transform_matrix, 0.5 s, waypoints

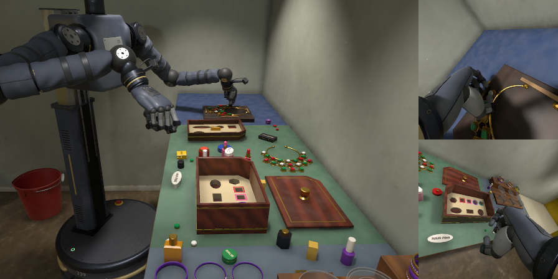R 478 -364 982, 5 -2 -100, 96 -26 5, 16, tips 17 25 106, 17 68 108, 6 44 74, -10 40 66, -21 39 60. L 486 537 813, 0 5 -100, -5 -100 -5, 10, tips 18 -29 106, 18 -64 107, 6 -44 72, -10 -41 63, -22 -40 56. Base. Camera 807 -1054 1290, -25 89 -39, 96 28 2
right matrix: 0.264 0.963 0.050 0.478 0.965 -0.263 -0.018 -0.364 -0.004 0.053 -0.999 0.982; gripper: 0.016; thumb: 0.017 0.025 0.106; index: 0.017 0.068 0.108; middle: 0.006 0.044 0.074; ring: -0.010 0.040 0.066; little: -0.021 0.039 0.060
left matrix: 0.999 -0.049 0.002 0.486 -0.049 -0.997 0.053 0.537 -0.001 -0.053 -0.999 0.813; gripper: 0.010; thumb: 0.018 -0.029 0.106; index: 0.018 -0.064 0.107; middle: 0.006 -0.044 0.072; ring: -0.010 -0.041 0.063; little: -0.022 -0.040 0.056
base: 0.000 0.000 0.000

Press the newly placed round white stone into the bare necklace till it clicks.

right matrix: 0.258 0.965 0.052 0.478 0.966 -0.257 -0.016 -0.364 -0.002 0.055 -0.999 0.982; index: 0.017 0.068 0.107; middle: 0.006 0.043 0.074; little: -0.021 0.039 0.059
left matrix: 0.999 -0.049 0.002 0.486 -0.049 -0.997 0.054 0.537 -0.001 -0.054 -0.999 0.815; gripper: 0.000; thumb: 0.017 -0.035 0.106; index: 0.019 -0.055 0.108; middle: 0.006 -0.044 0.075; ring: -0.010 -0.040 0.066; little: -0.021 -0.039 0.059
